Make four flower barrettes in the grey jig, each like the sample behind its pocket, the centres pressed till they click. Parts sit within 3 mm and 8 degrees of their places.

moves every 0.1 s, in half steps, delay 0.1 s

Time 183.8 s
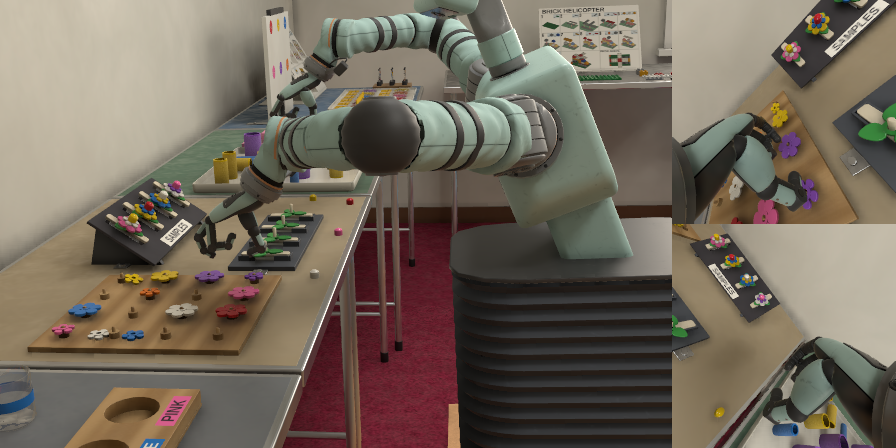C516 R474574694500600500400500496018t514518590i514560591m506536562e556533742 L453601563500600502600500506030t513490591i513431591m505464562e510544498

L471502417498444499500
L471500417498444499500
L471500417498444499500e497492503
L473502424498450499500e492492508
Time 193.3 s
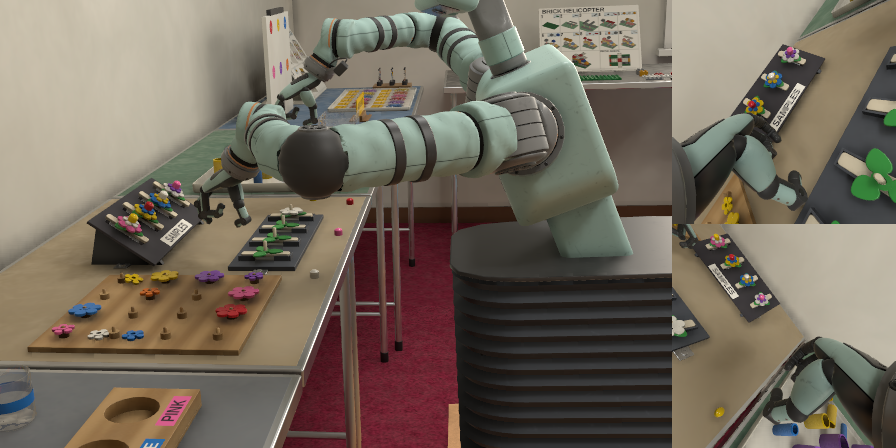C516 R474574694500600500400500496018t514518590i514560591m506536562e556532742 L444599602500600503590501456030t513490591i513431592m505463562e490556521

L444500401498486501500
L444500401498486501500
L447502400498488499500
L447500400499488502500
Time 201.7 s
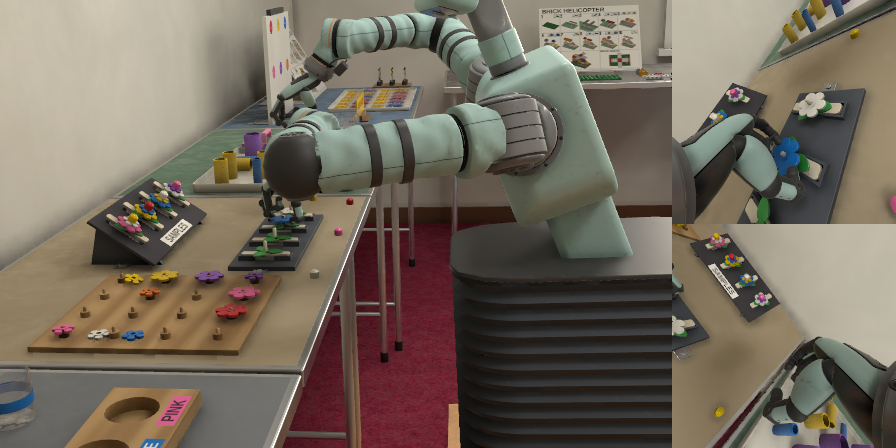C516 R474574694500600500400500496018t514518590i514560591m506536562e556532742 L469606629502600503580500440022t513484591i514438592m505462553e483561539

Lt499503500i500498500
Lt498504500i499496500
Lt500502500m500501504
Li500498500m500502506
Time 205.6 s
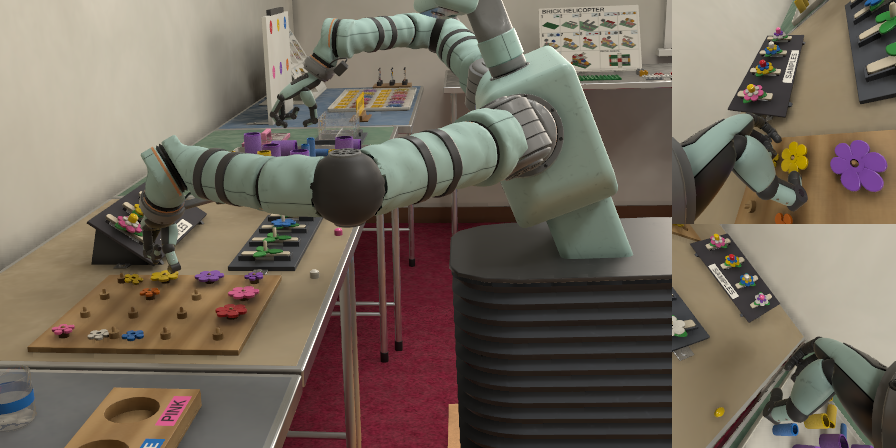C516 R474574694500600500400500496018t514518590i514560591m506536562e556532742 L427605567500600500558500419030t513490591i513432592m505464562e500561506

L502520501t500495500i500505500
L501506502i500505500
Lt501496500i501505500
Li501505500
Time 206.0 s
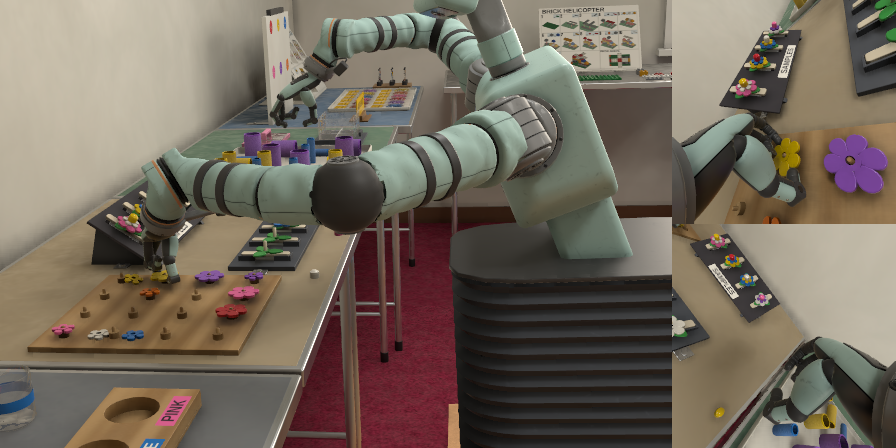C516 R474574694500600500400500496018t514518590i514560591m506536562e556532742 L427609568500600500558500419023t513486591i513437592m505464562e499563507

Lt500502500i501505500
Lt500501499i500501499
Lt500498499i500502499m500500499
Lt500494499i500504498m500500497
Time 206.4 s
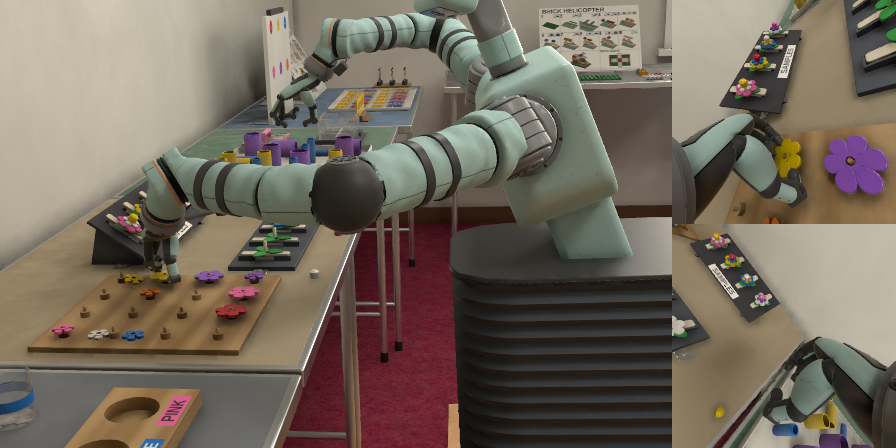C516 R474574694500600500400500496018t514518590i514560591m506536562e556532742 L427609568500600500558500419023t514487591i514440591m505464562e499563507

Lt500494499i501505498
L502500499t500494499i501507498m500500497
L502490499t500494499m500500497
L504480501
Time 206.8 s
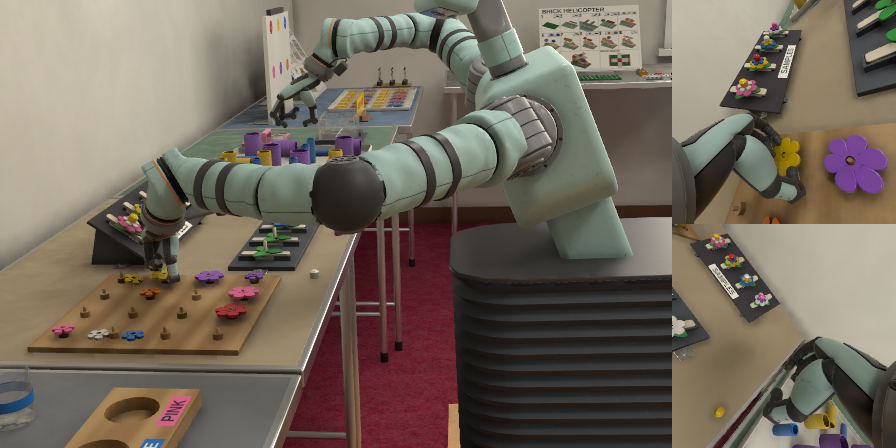C516 R474574694500600500400500496018t514518590i514560591m506536562e556532742 L427609568500600500558500419020t513484591i514440591m505464558e499563507

L511470511500498500500m500500497
L523464523500496500500
L539464538500492500500e501468498
L552472552500490500500m500500498
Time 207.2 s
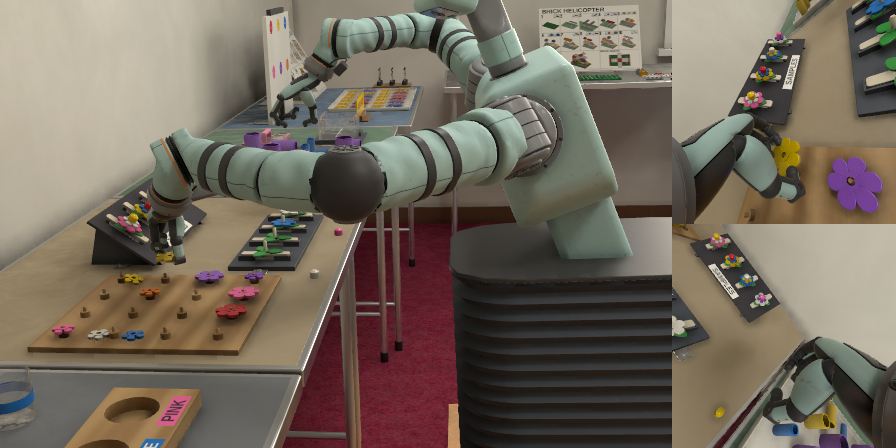C516 R473574694500600500400500496018t514518590i514560591m506536562e556532742 L430601571500600500560500420019t513484591i514440591m505464555e500560506

L561480563500488500500
L566488570500486500500
L567494571502486501500m500499499
L569500571502486499500
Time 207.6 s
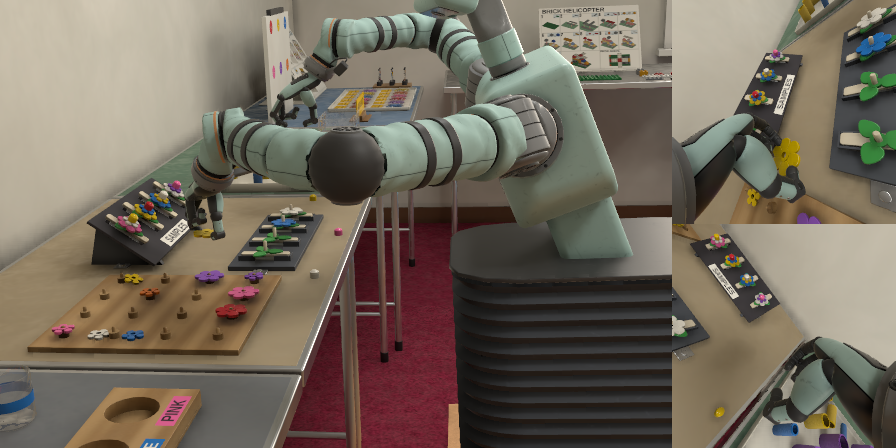C516 R474574694500600500400500496018t514518590i514560591m506536562e556532742 L443597586499600499568500427019t513484591i514440591m505463554e500554506

L569502571501486498500
L567504571501486498500
L563506565501488498500
L555506557501490498500
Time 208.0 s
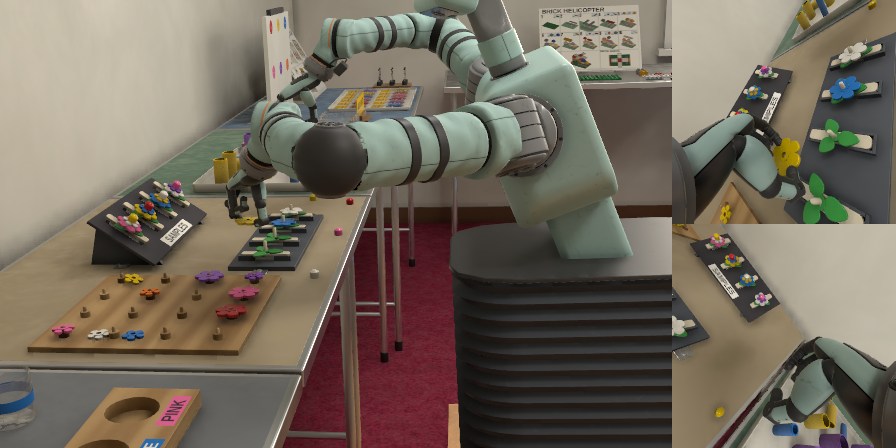C516 R474574694500600500400500496018t514518590i514560591m506536562e556533742 L458598602500600500575500434020t513484591i514440591m505463553e495554513

L542508543502492501500
L530508527502494501500
L517506513
hold
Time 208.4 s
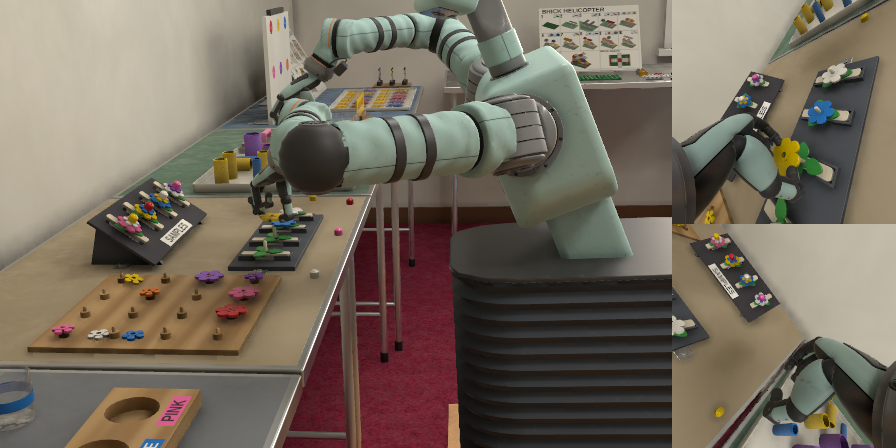C516 R474574694500600500400500496018t514518590i514560591m506536562e556533742 L466599610500600500579500439020t513484591i514440591m505463553e490554520

hold
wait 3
L501502496
hold
hold
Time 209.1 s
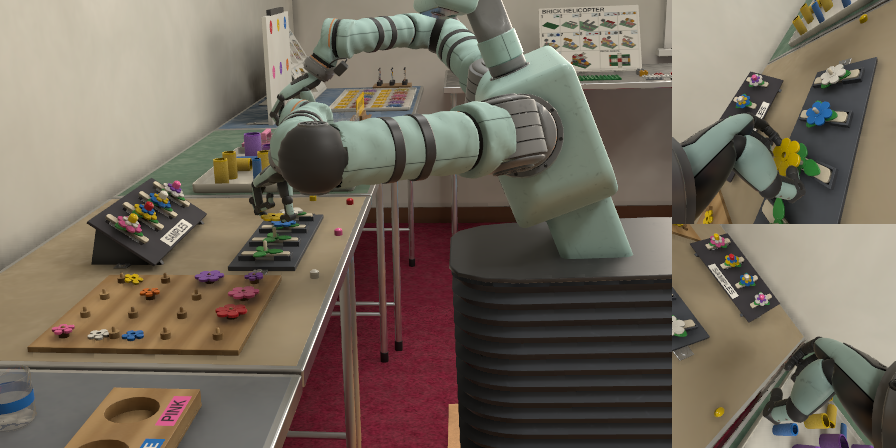C516 R474574694500600500400500496018t514518590i514560591m506536562e556533742 L466599610500600500579500439020t513484591i514440591m505463553e490554521

hold
L502512499503498497500
L502522499506498493500
L501522498
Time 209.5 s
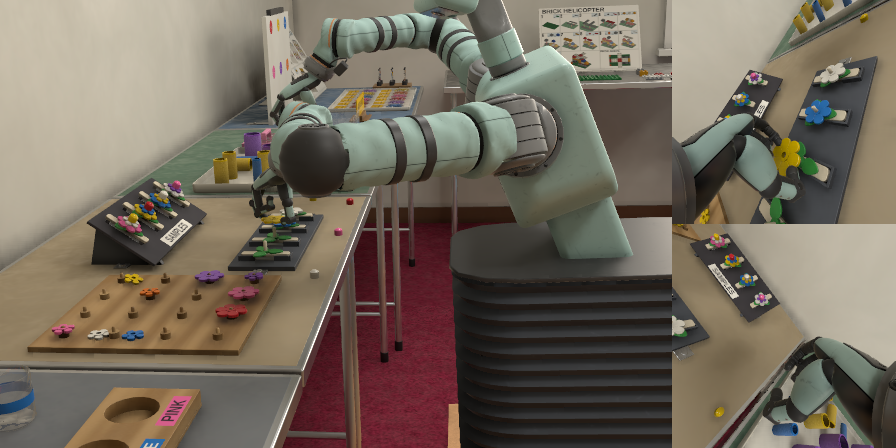C516 R474574694500600500400500496018t514518590i514560591m506536562e556532742 L466601610502600502579500439020t513484591i514440591m505463553e490555520

L501518498t501496499i501505499
L502518501t500499500i500502500
L504518501t500501500i500499500
L504514499t499502500
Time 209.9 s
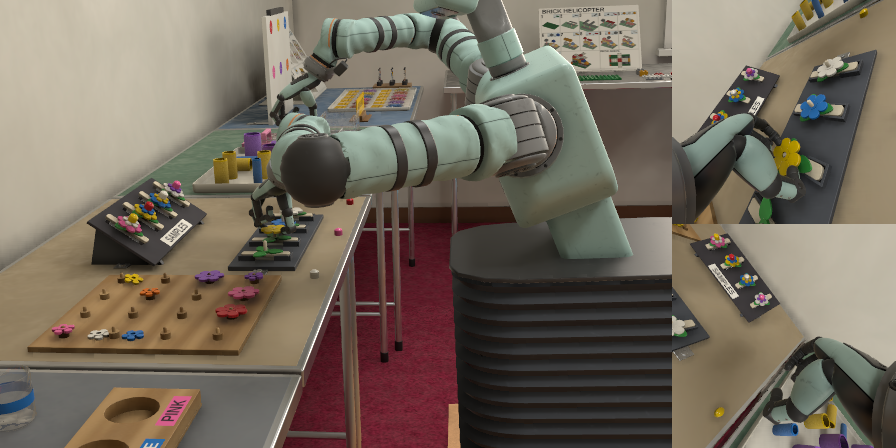C516 R474574694500600500400500496018t514518590i514560591m506536562e556533742 L466605610503600503580499439021t514484591i514439592m505463553e490558520

L502510499i500499499
Lt500503500i500498500
Lt499504500i499496500
Lt498504500i499496500
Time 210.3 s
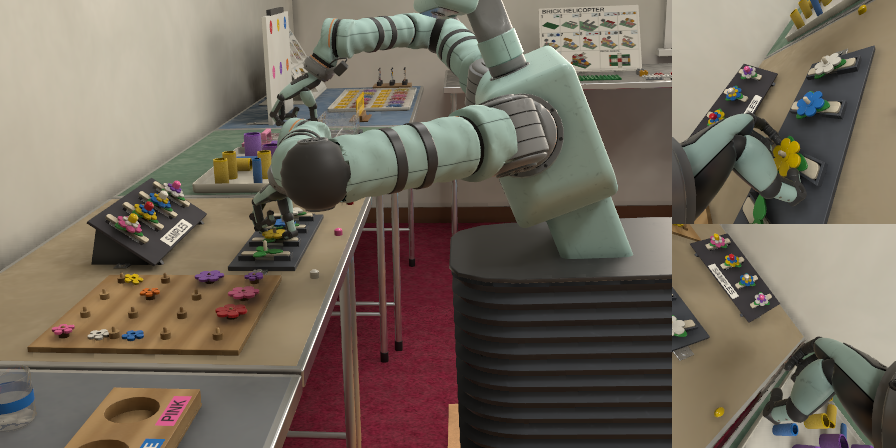C516 R474574694500600500400500496018t514518590i514560591m506536562e556532742 L466606610503600503579499439024t513487591i514437591m505463553e490560520

Lt500501500i500496500m500500502
Li500498500m500500505
L502494499t501499499m500501506
L502488499m500501506
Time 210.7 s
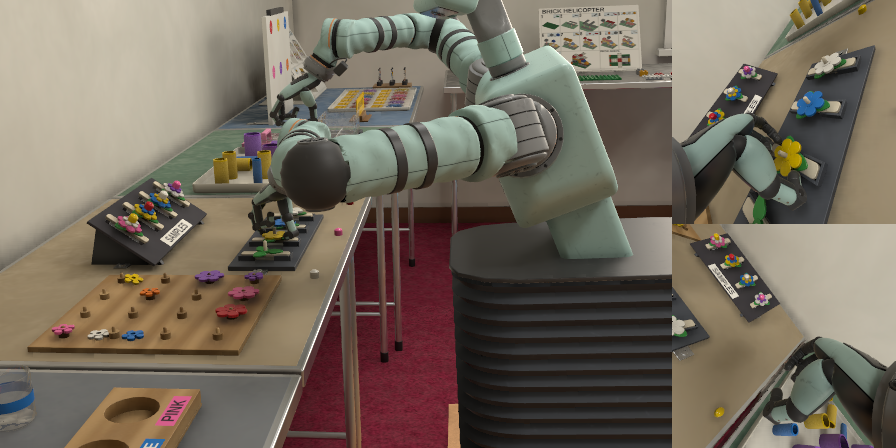C516 R474574694500600500400500496018t514518590i514560591m506536562e556533742 L466606610503600503579499439028t513489591i513433591m505463556e490560520

L501480498m500500504
L501476496500498500500t500501500i500498500m500500503
L500482484
L498488464500496500500
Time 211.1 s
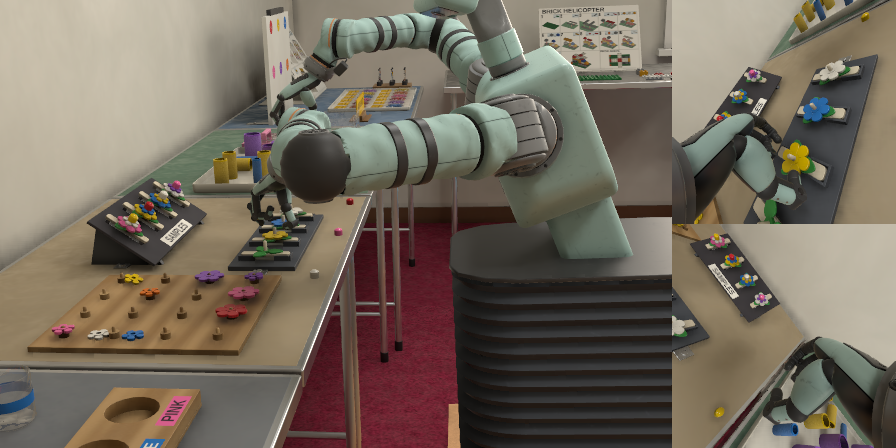C516 R474574694500600500400500496018t514518590i514560591m506536562e556533742 L466602609503600503580500440029t513489590i513432591m505463562e490557520

L496494439500492500500t500501500
L494500417498490501500
L492502402498488501500
L492502394498488501500
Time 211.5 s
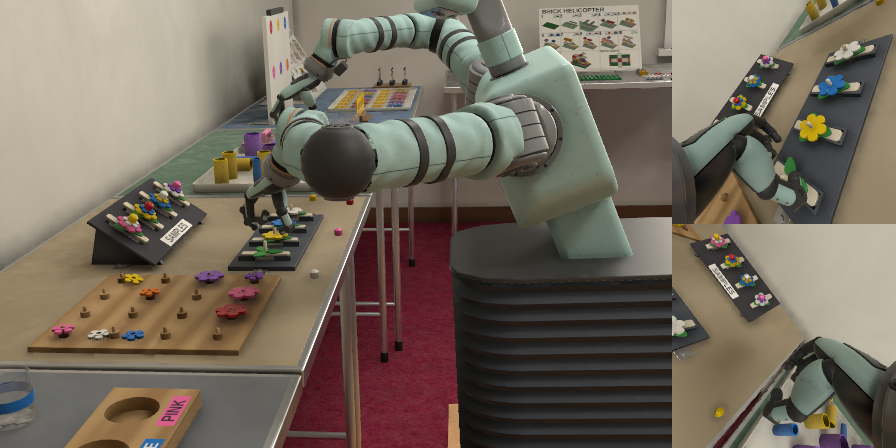C516 R474574694500600500400500496018t514518590i514560591m506536562e556533742 L465600594502600503584500445030t513490591i513431591m505464562e497554509

L491502390498488501500
L489502389498486501500
L491500392498486499500
L493502392498486499500
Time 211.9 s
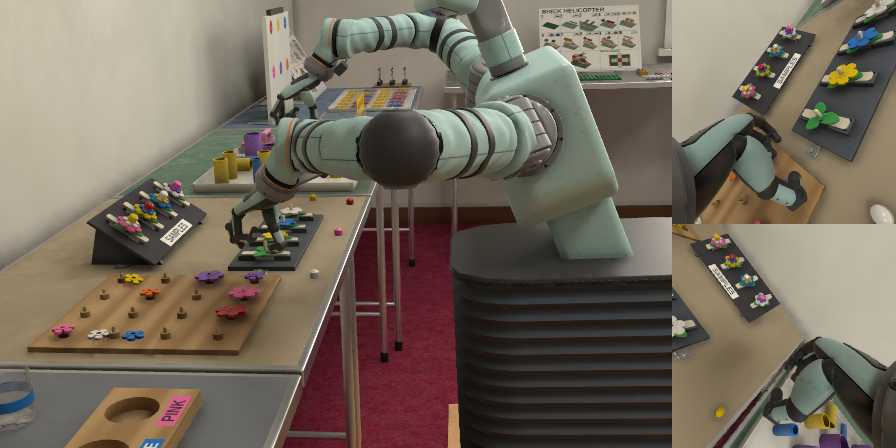C516 R474574694500600500400500496018t514518590i514560591m506536562e556533742 L462600570501600502589500454030t513490591i513431591m505464562e515547494

L491502400498488501500
L491502412498490501500
L495502434498492501500
L498500456498494499500
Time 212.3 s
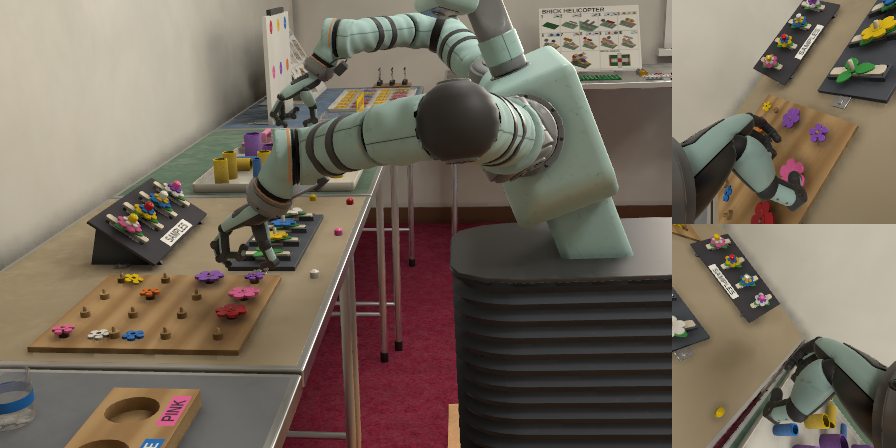C516 R474574694500600500400500496018t514518590i514560591m506536562e556533742 L460601549500600501592500461030t513490591i513431591m505464562e530539487

L500502477
hold
hold
L502500501
L502502501
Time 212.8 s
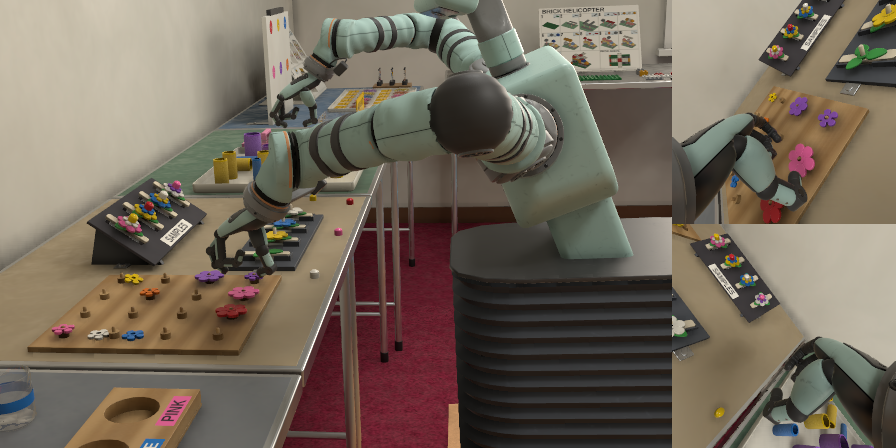C516 R473574694500600500400500496018t514518590i514560591m506536562e555533742 L460601545501600500593500463030t513490591i513431591m505464562e534537487

L500518500
L499536502499500502500
L499540502
L502534501t500498500i500503500
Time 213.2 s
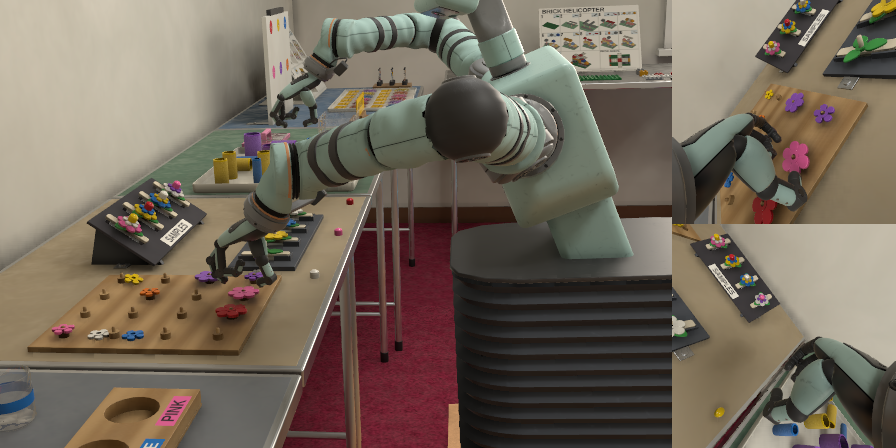C516 R474574694500600500400500496018t514518590i514560591m506536562e555533742 L459606545500600500593500463030t513490591i513431591m505464562e532539487

L502520501t500495500i500505500
L499508502i500505500
Lt501495500i501505500
Li501505500
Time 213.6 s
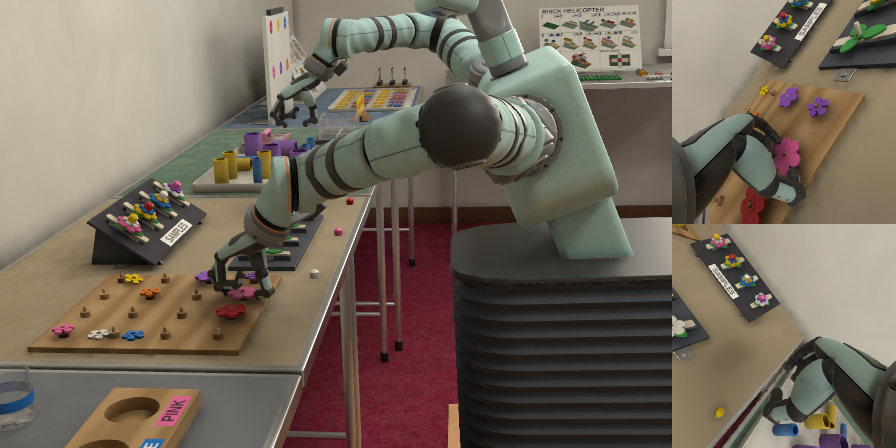C516 R474574694500600500400500496018t514518590i514560591m506536562e555533742 L459609545500600500593500463024t513486591i513436591m505464562e531541487

Lt500501500i500505500
Li500501500
Lt499498499i500502499m500500498
Lt500495499i501503498m500500497
Lt500497499i500502499
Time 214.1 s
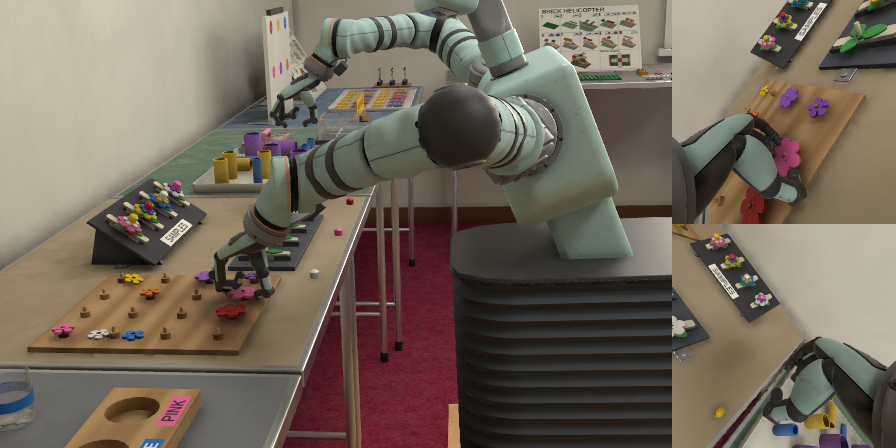C516 R474574694500600500400500496018t514518590i514560591m506536562e555533742 L459609545500600500593500463022t513486591i514439592m505464562e531541487

L502498501t500497500i500503500m500500497
L502490501
L503480503m500500497
L504472514500502500500
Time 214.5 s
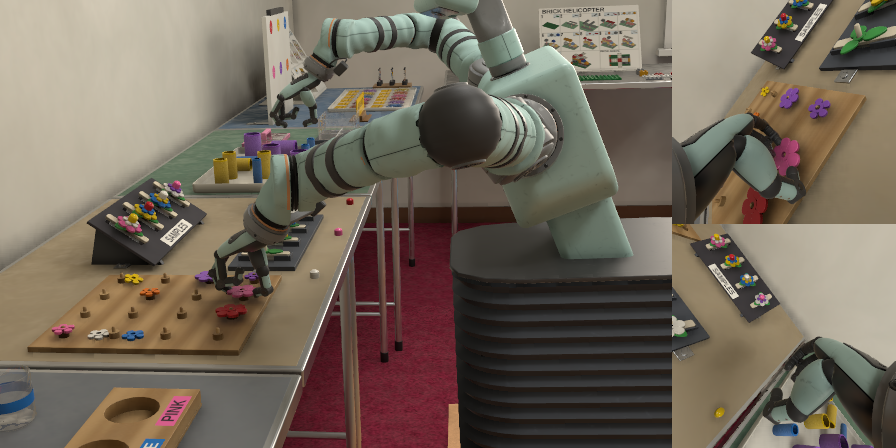C516 R474574694500600500400500496018t514518590i514560591m506536562e555533742 L459608545500600500593500463021t513484591i514439592m505463558e531540487

L505468528500504500500
L506472552500508500500i501504499m500499499
L509480571500512500500e456514515
L510488584500516500500t501497499
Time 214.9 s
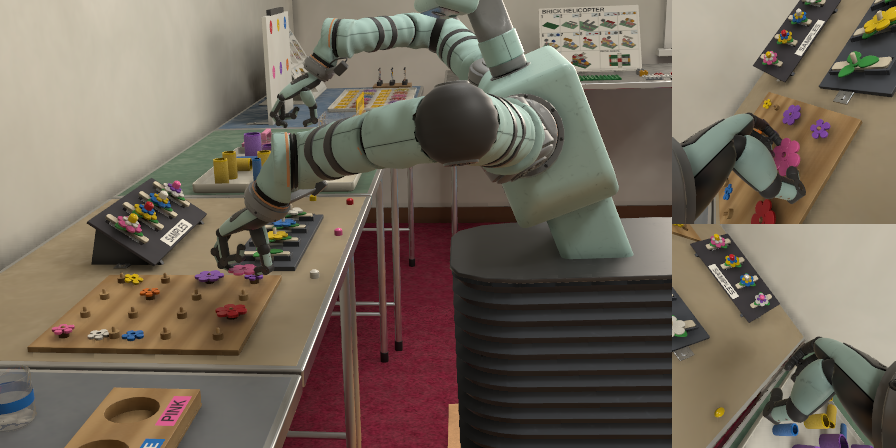C516 R474573694500600500400500496018t514518590i514560591m506536562e555533742 L460601552500600500592500460021t513484591i514439592m505463556e529541488

L510494592500518500500i500505498m500500499
L511498594500516500500t500496499
L512500593502516501500m500500498
L511500586502516501500i501505498
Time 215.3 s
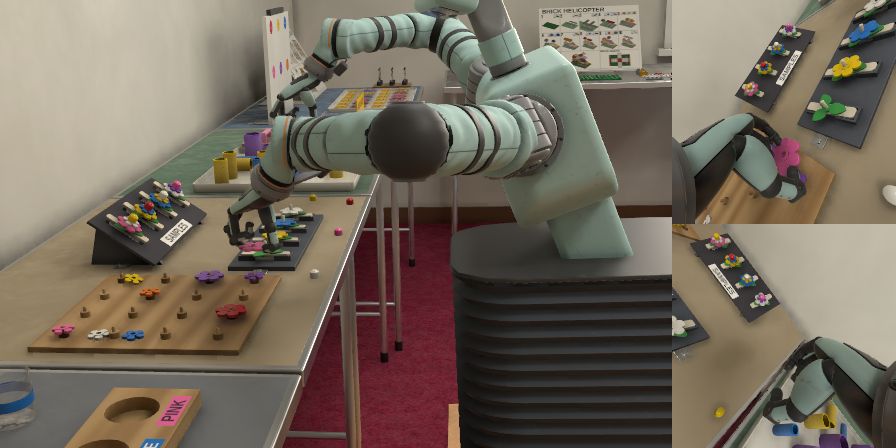C516 R473574694500600500400500496018t514518590i514560591m506536562e555532742 L462599571500600499586500449020t514484591i514440592m505463555e515546494

L510500575500514500500t500495498i501506498
L509502558502510501500
L506502539502506501500
L503502518500504500500
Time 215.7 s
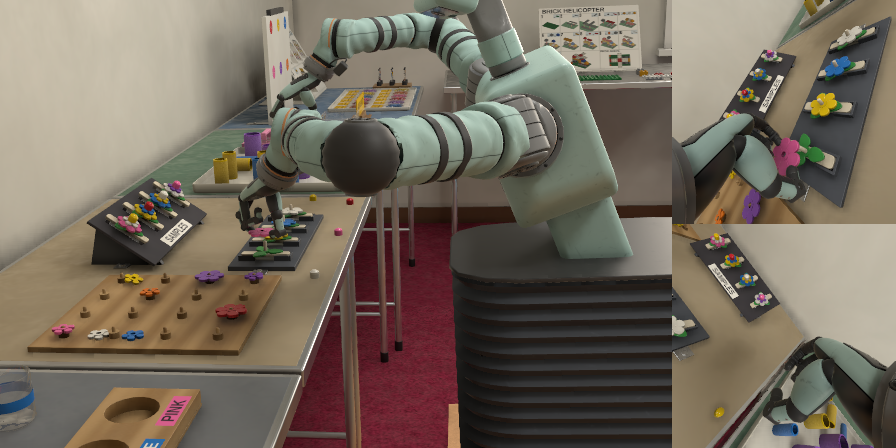C516 R473574694500600500400500496018t514518590i514560591m506536562e555532742 L463599588500600500580500440020t514483591i514440591m505463553e503551503

Lt500498499i501504499
Lt500499500i500503500
Li500503499m500500501
L502502499502500501500m500500502
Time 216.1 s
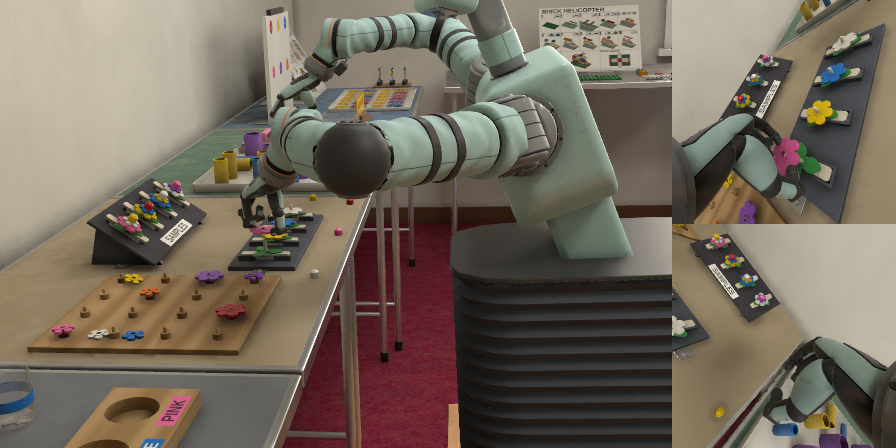C516 R474574694500600500400500496018t514518590i514560591m506536562e556532742 L464599591500600500579500439020t514483591i514439592m505463553e501552504

L502512499504500499500
L504522499506500500500
L502522501
L502518501t500499499i501503499m500500501
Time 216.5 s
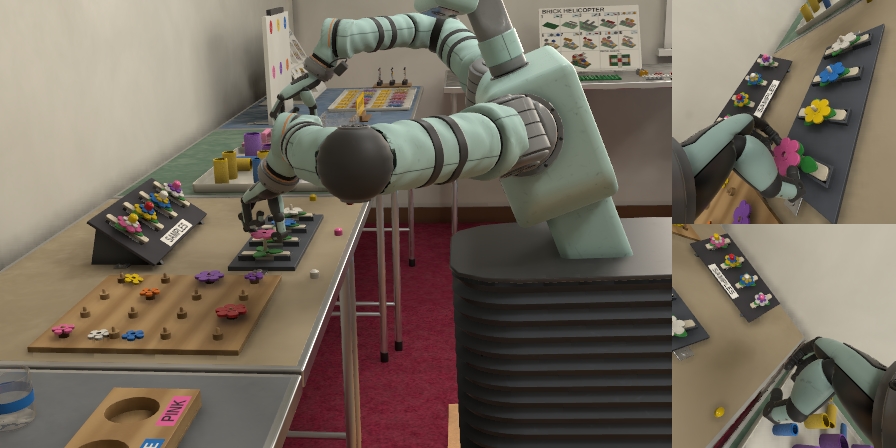C516 R474574694500600500400500496018t514518590i514560591m506536562e556532742 L464602591500600502579501439020t514484591i514439592m505463555e502554503

L502518499t500499500i500501500m500500501
L502518499t500501500i500499500m500500499
L502514501t500502500i500499500m500500499
L502510501t500502500i500498500
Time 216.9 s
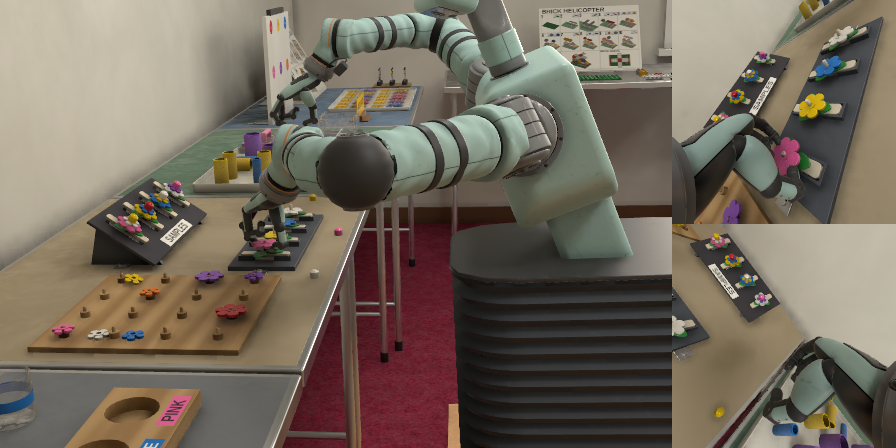C516 R474574694500600500400500496018t514518590i514560591m506536562e556532742 L464605591500600503579502439021t514484591i514438592m505463556e502556503

Lt500503500i500498500
Lt499504500i499496500
Lt499502500
hold
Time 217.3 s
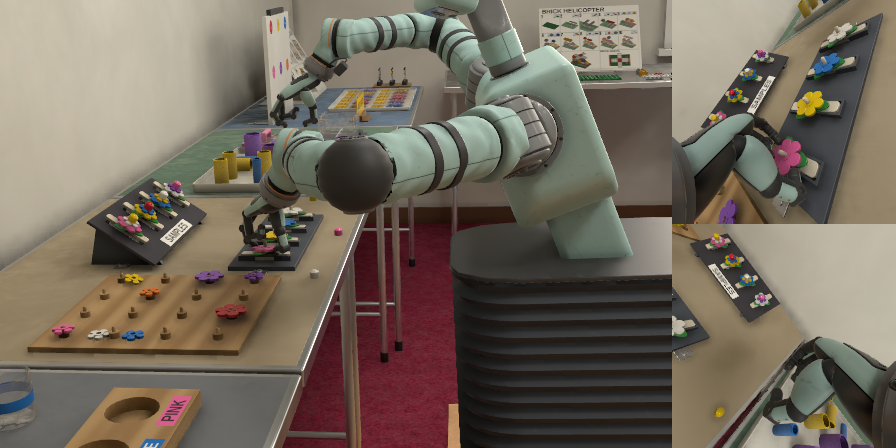C516 R474574694500600500400500496018t514518590i514560591m506536562e556532742 L464607591500600503579502439026t514488591i514435592m505463555e502557503

Lm500501503
L501496498m500500505
L502488499m500500505
L502482501m500500504
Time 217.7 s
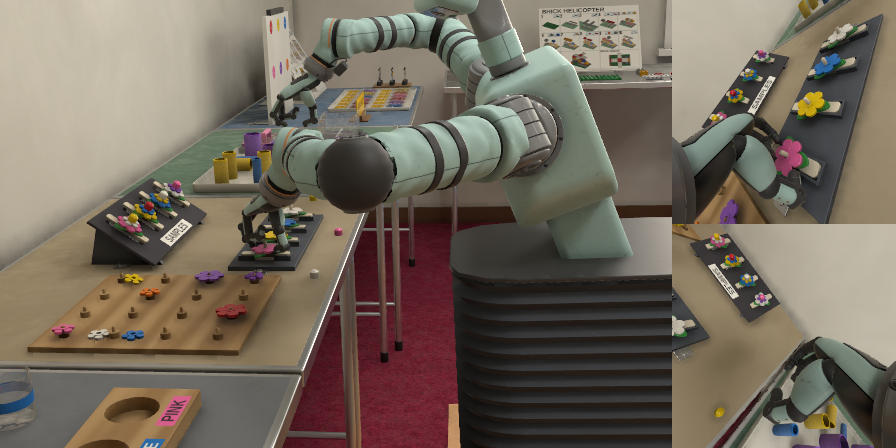C516 R474574694500600500400500496018t514518590i514560591m506536562e556532742 L464606591500600503579502439028t513488591i513433592m505463558e502556503

L501476498t500498500i500502500m500500503
L500480485i500501499
L499486466500504500500t500496499i500504499m500501500
L498494441498510499500t501497500i501503500m500500501
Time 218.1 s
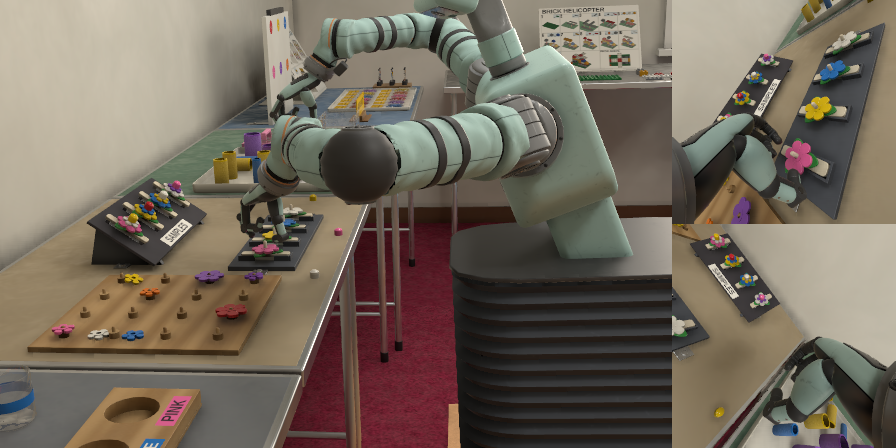C516 R474574694500600500400500496018t514518590i514560591m506536562e556532742 L464601589500600503579502438025t513487591i513435591m505463562e503553502

L493500419498512501500t500499499i500502500m500500501
L492500409498514501500t500501500
L493500407498514499500i500501500
L494502426498512499500t500498500i500503500m500500499
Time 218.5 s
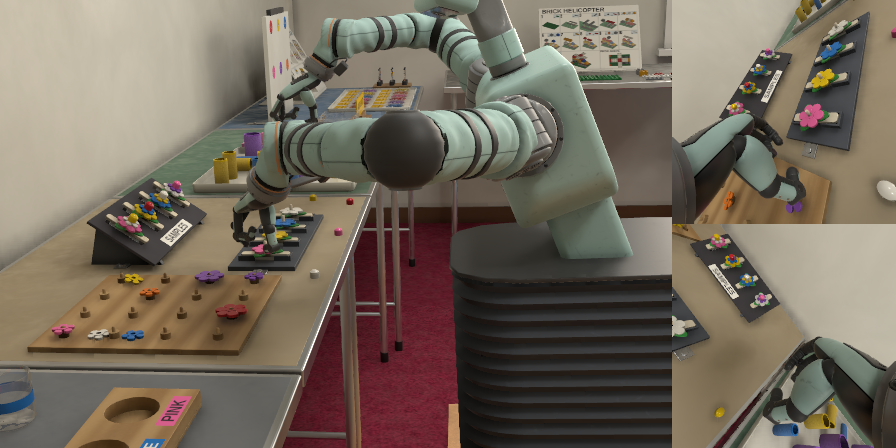C516 R474574694500600500400500496018t514518590i514560591m506536562e556532742 L462600571500600501572501431023t513485590i514437591m505463563e516548493

L497502449498508501500t500499500i500500501
L499502473498504501500t500498500i500502500
L500502492t501499500i500499500
Lm500500501
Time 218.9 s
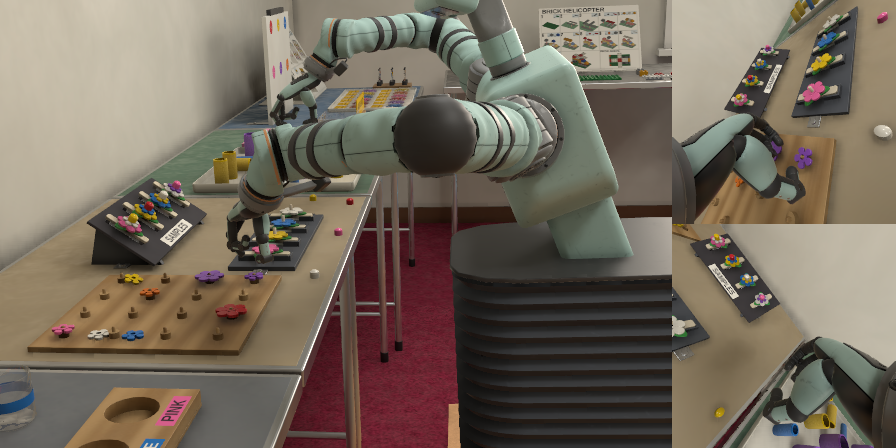C516 R474574694500600500400500496018t514518590i514560591m506536562e556532742 L461600561499600501569501427020t513484590i514439592m505463562e524543489

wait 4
L504500501
hold
hold
L501520502
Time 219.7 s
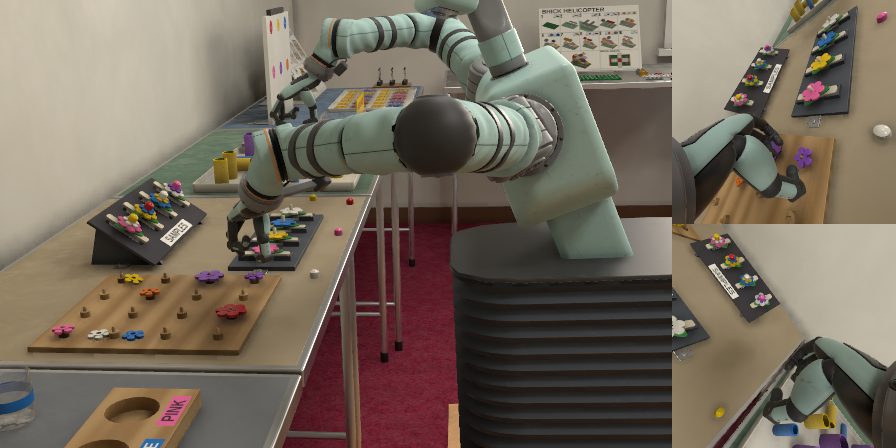C516 R474574694500600500400500496018t514518590i514560591m506536562e555532742 L461600561500600500569500427020t514483590i514438591m505463563e524543489

L501538504
L501540504
L501534502t500497500i500503500
L502522501t500495500i500505500
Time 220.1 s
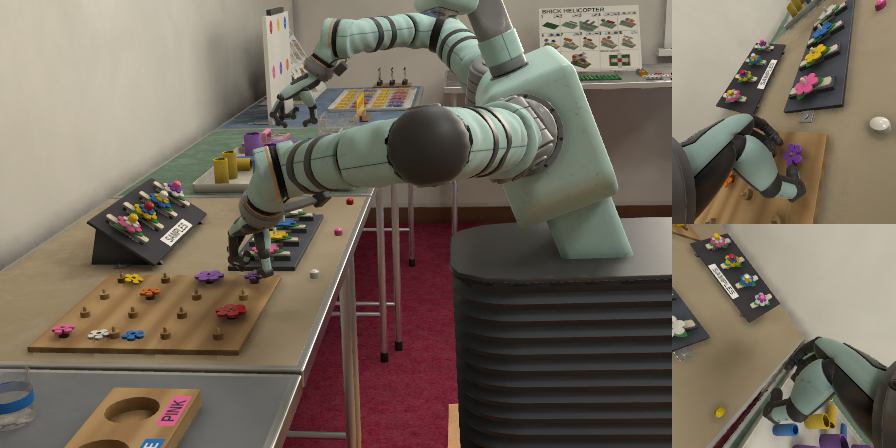C516 R473574694500600500400500496018t514518590i514560591m506536562e555532742 L461607562500600500569500427020t514483590i514438591m505463563e523546489

L499508502
Li500505500
L502500501t500498500i500505500
Li500505500
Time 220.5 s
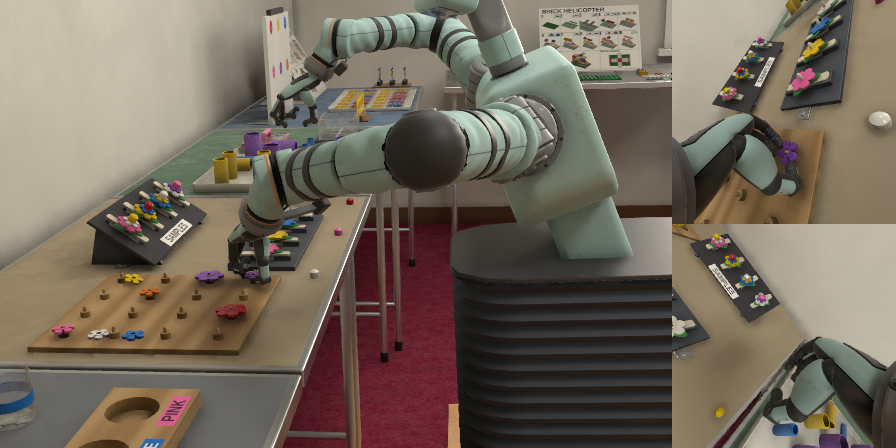C516 R474574694500600500400500496018t514518590i514560591m506536562e556532742 L461609562500600500569500427012t514478590i514444592m505463563e522548490

Lt501498500i501505500
Lt500500499i500501499m500500499
Lt500498499i500503498m500500498
Lt500496498i501504497m500500497
L502500501m500500497
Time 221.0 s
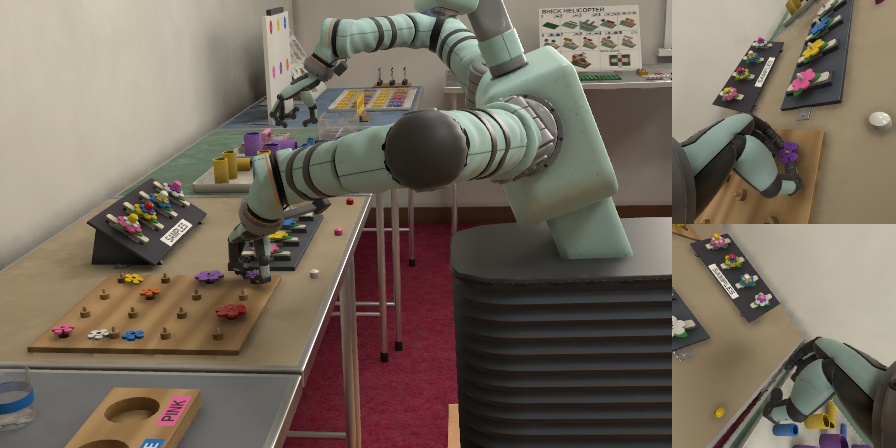C516 R474574694500600500400500496018t514518590i514560591m506536562e556532742 L461609562500600500569500427011t514478590i515447591m505463562e522547490

L502490501t501495498i501506498m500500497
L503480503t501496499i501505499m500500497
L504472516t500499500i500503500e492490508
L505468533m500500497e478496512
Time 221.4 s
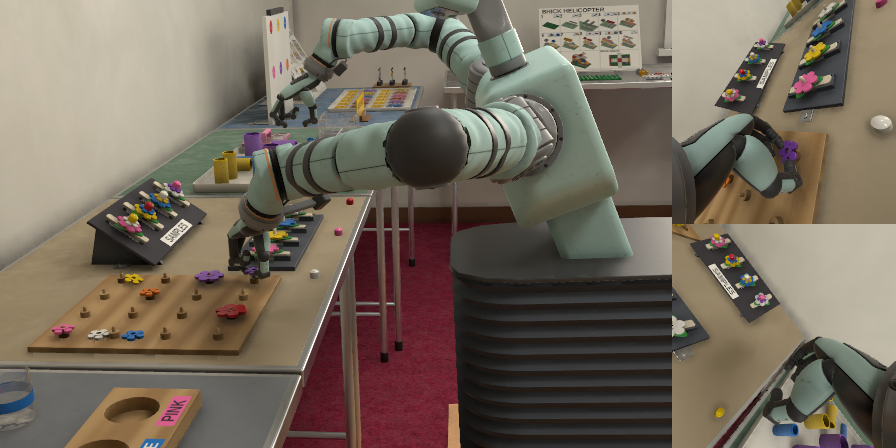C516 R474574694500600500400500496018t514518590i514560591m506536562e556532742 L461607562499600500569501427009t515476590i515447591m505463558e522546490

L509472558500502500500e461506520
L511482578i501504498m500500499
L510490592500502500500
L513494601t500498499i501505498
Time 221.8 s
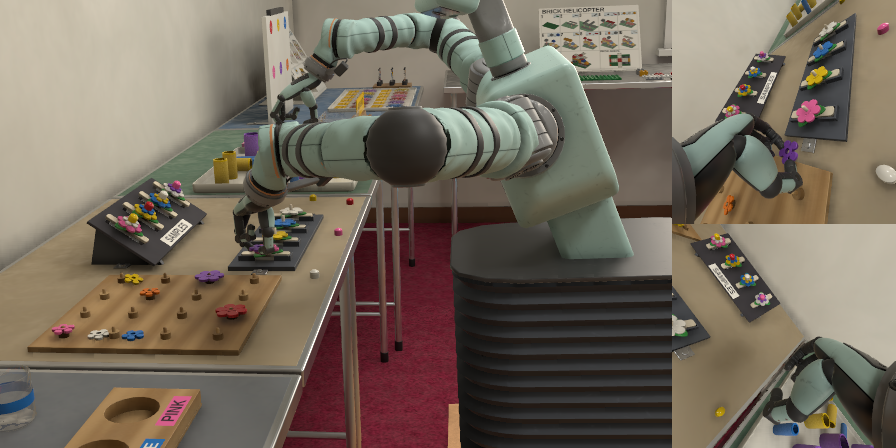C516 R474574694500600500400500496018t514518590i514560591m506536562e555533742 L462601574500600500568500427009t515476591i515446592m505463555e515547494

L517498604500502500500t500499499i501503499
L514500606t500498499i501504499
L514502606502502501500t500499499
L515502604t500498499i500504498
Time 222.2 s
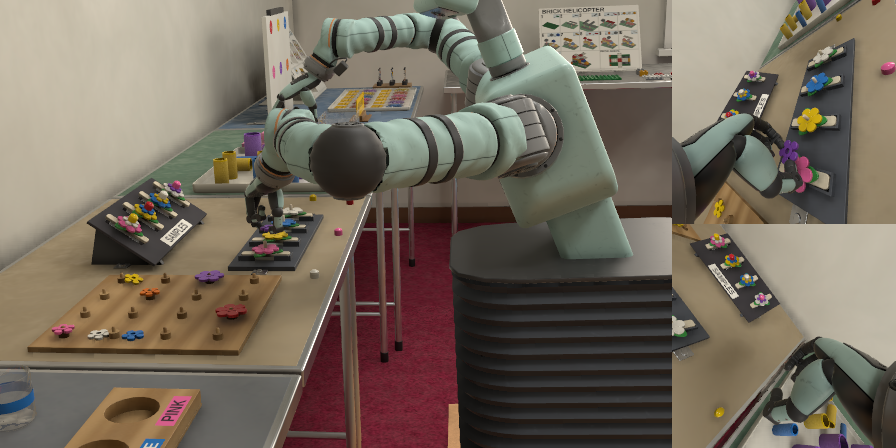C516 R474573694500600500400500496018t514518590i514560591m506536562e555533742 L465600597500600499567499426009t515477590i515447592m505463555e498553508

L515500604502502501500t500497499i500505498
L515500604m500499499
L513500603499502502500t500496498i501506497m500499498
L513502603t500495498
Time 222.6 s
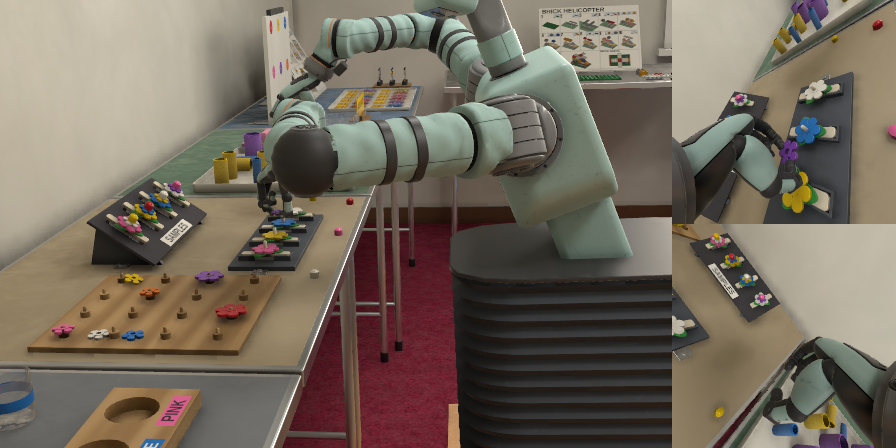C516 R474574694500600500400500496018t514518590i514560591m506536562e556533742 L467600621500600500566500425009t515477591i515447592m505463555e486557529

L513502595502502501500i501507497
L510502582m500500499
L508500560502502501500i501506497
L506500539
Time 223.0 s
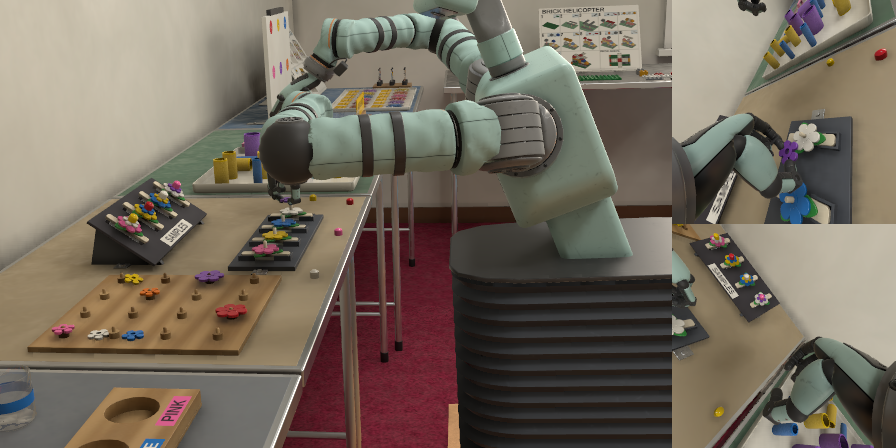C516 R474574694500600500400500496018t514518590i514560591m506536562e556533742 L470600643500600499565499424009t514476590i515447592m505462553e481557550

L503502518t500496498i501505498
Lt500498499i501503499
Lt500499499m500500501
Lm500501502
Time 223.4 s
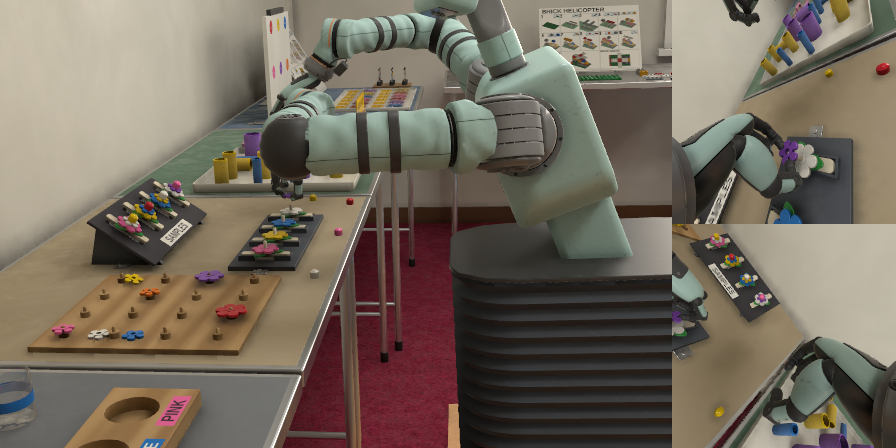C516 R474574694500600500400500496018t514518590i514560591m506536562e556533742 L470600648500600500565500424009t515476591i515447592m505462553e480557556

hold
Lm500500502
hold
L501500496
hold
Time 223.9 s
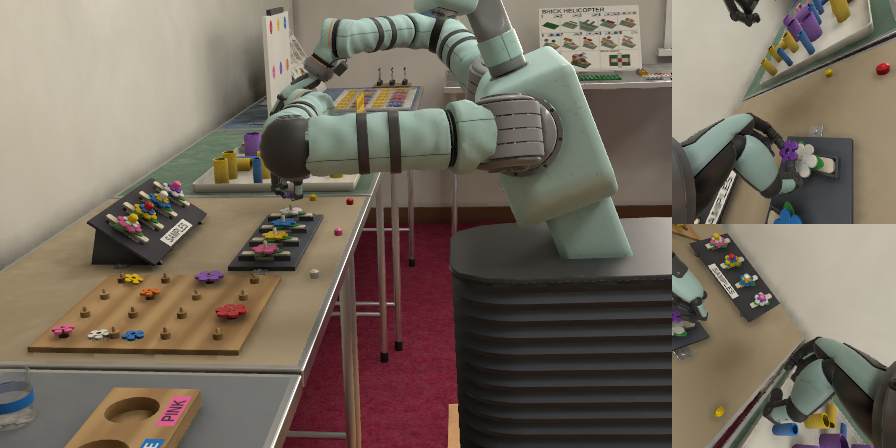C516 R474574694500600500400500496018t514518590i514560591m506536562e556533742 L470600648500600500565500424009t515477590i515447592m505463556e480558556

hold
hold
L501510496503498503500
L501518496505498504500
L501520496
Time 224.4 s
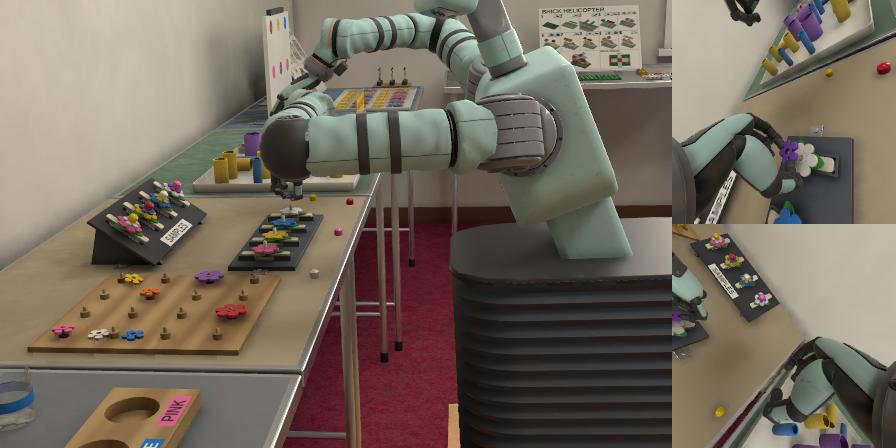C516 R474574694500600500400500496018t514518590i514560591m506536562e556533742 L470600648499600501565501424009t515477590i515447592m505463556e481558555

L501518496i500503499
L501514498499498502500t500499500i500501500
L502512499t500501500i500499500
L502508499500500500500t500502500i500499500
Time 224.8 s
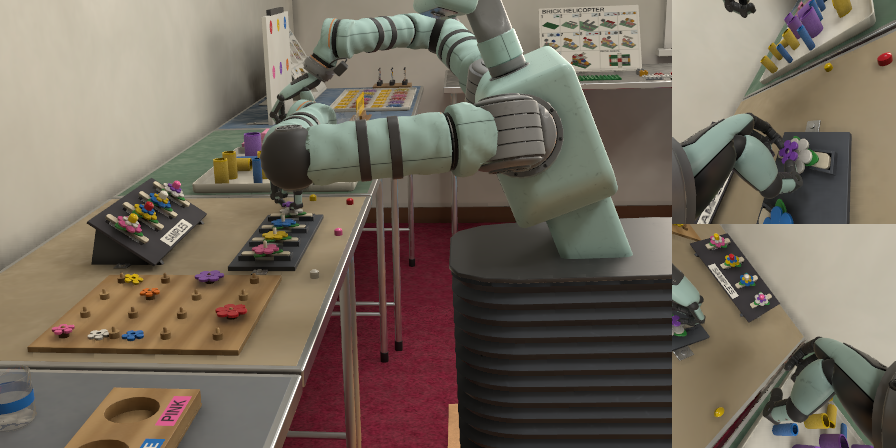C516 R474574694500600500400500496018t514518590i514560591m506536562e556533742 L470604648498600502566503425010t515477591i515446592m505463556e481561554

L502504499t500502500i500498500
L502502499t500503500i500498499
Lt500503500i500497500
hold
